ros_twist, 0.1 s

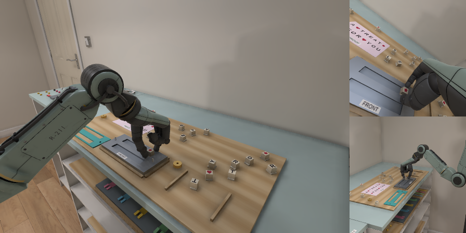R 436 351 904, 0 1 -100, 65 76 0, 11, tips 19 35 149, 21 78 150, 8 53 86, -13 49 77. Base. Camera 558 -117 1220, -9 91 -40, 100 10 -1

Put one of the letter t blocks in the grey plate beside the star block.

twist: {linear: {x: 0.010, y: -0.004, z: 0.052}, angular: {x: 0.00, y: 0.00, z: 0.00}}
gripper: {position: 0.014}
thumb: {thumb_x: 0.000, thumb_y: 0.000, thumb_z: 0.000}
index: {index_x: -0.001, index_y: 0.009, index_z: 0.000}
middle: {middle_x: 0.000, middle_y: 0.000, middle_z: 0.000}
ring: {ring_x: 0.000, ring_y: 0.000, ring_z: 0.000}
cmd_vel: {linear: {x: 0.000, y: 0.000}, angular: {z: 0.00}}
